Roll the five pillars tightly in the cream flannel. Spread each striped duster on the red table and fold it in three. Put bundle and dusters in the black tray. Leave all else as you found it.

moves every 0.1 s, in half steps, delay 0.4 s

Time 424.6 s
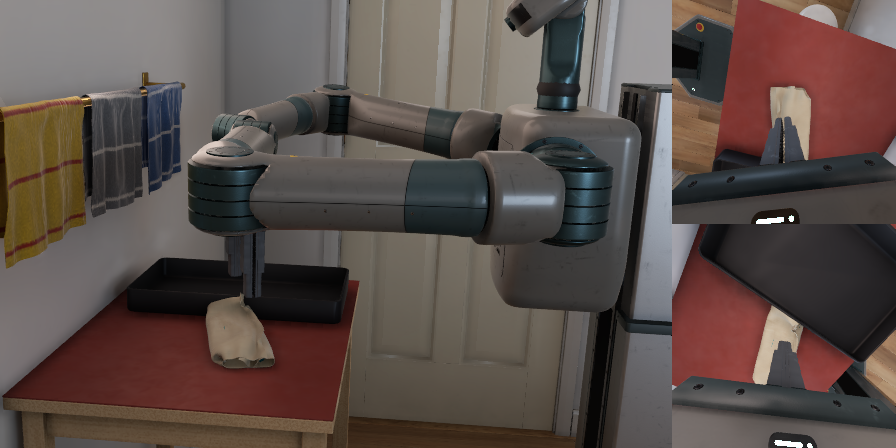C513 R456606597500600500594500534000e503532668 L468606565500600500406500467011e470543480

L527558468500510500500
L526558470500508500500
L522560474500506500500
L517562481
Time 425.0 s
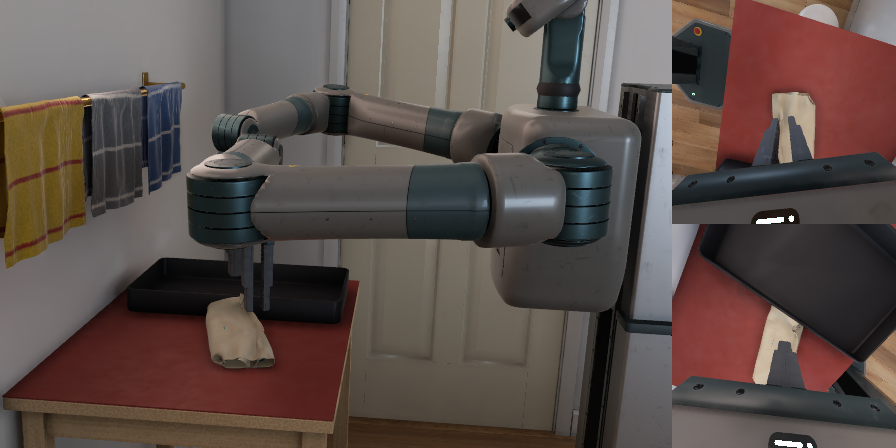C513 R456606597500600500594500534000e503532668 L471612562500600500405500470017e470547477

L511560489
L508548493
L504532498
R503498500
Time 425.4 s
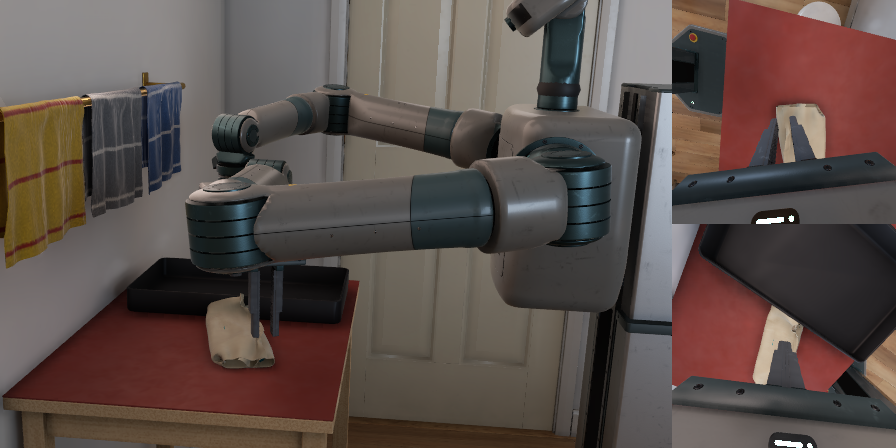C513 R456606597500600500594500534000e503532668 L475624557500600500403500475022e472555472

hold
hold
hold
hold
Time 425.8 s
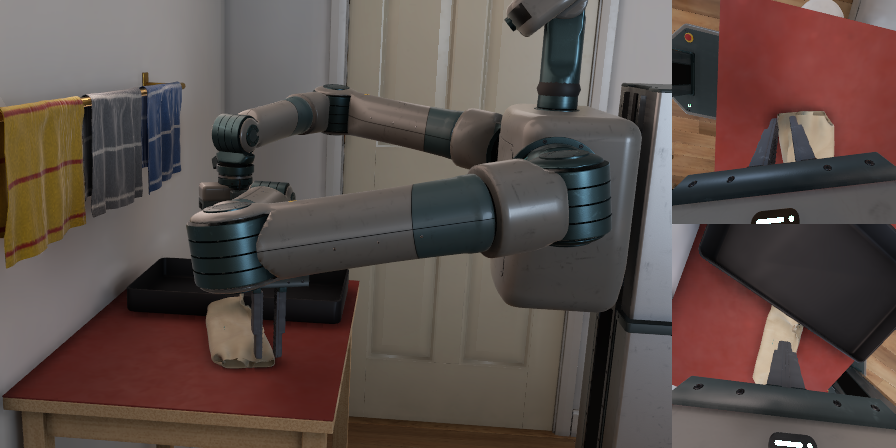C513 R456606597500600500594500534000e503531668 L476630556499600500403500475022e472558471

hold
L504502498
L502492497
L505490491
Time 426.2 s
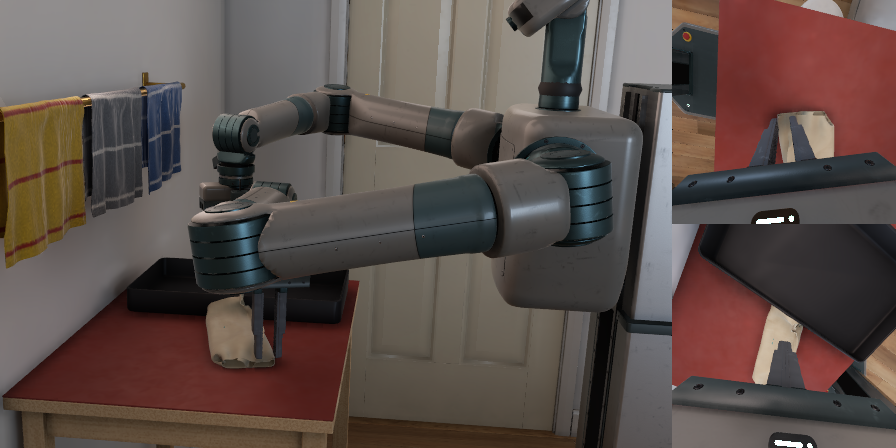C513 R456606597500600500594500534000e503532668 L476630556499600501403499475022e472558471

L507490485
L508496483
L507504485
L505512491
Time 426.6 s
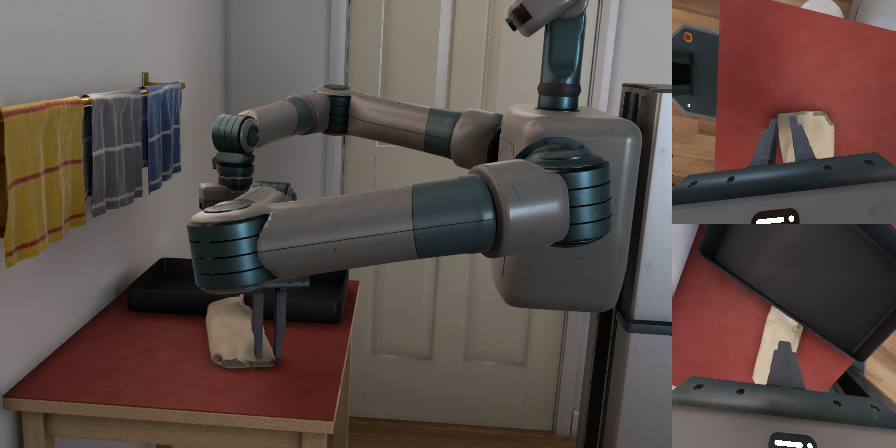C513 R456607597500600500594500534000e503532668 L476629556500600500403500475022e472558471

L501514496
L501510498
hold
hold
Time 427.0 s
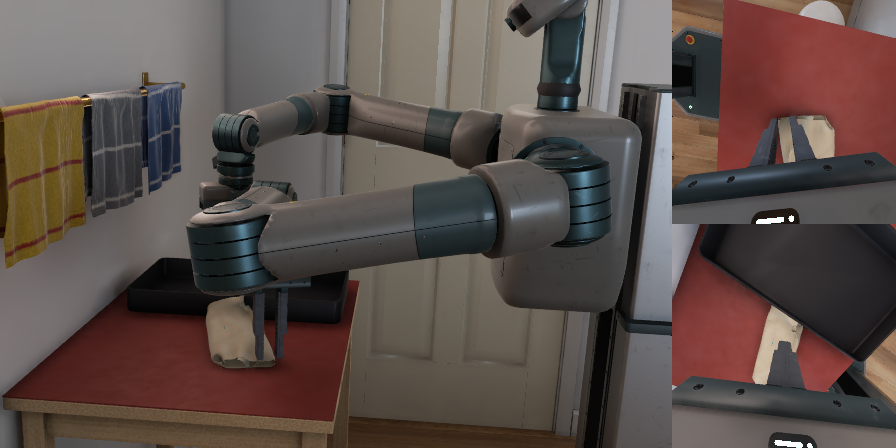C513 R456606597500600500594500534000e504532668 L476629553500600500403500475022e473558469

hold
hold
L503502500
L503506500
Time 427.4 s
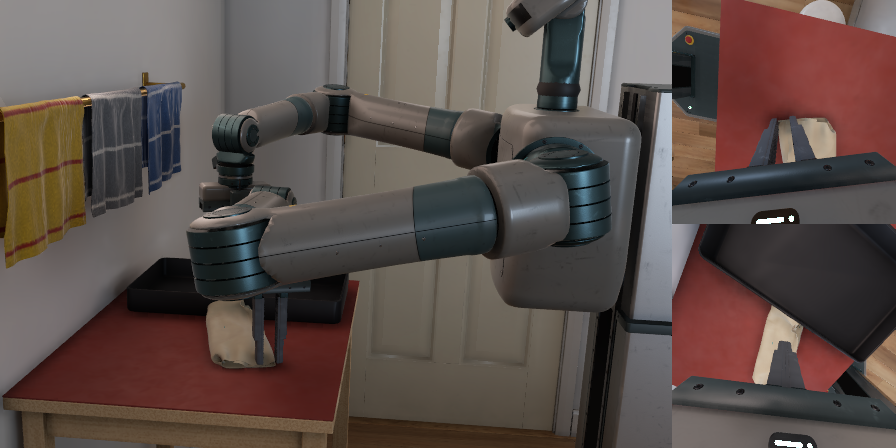C513 R456606597500600500594500534000e503532668 L476631553500600500403500475022e473559468

L503506500
L501506498
hold
hold
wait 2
